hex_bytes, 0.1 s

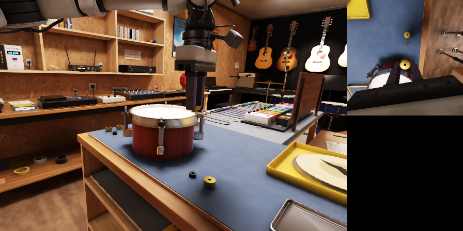R 52 74 424, 1 100 0, -55 0 -84, 26. Base. Camera 263, 1 24 97, 100 -5 0

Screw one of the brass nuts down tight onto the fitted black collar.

6F98167FD80A803791FE3800800800
